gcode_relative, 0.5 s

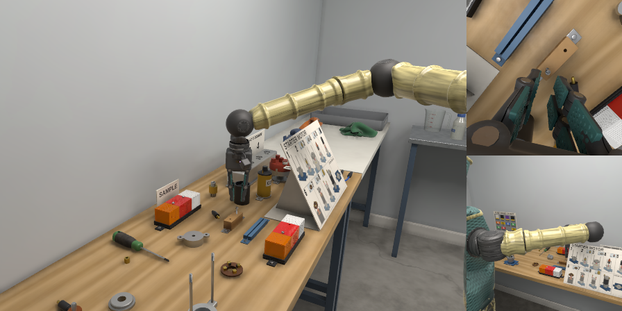R 785 -334 954, 0 0 -100, 89 45 0, 22. Camera 284 647 1435, 45 -84 -31, -88 -48 3

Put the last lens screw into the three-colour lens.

G91 G1 X0.2 Y0.7 Z-23.5
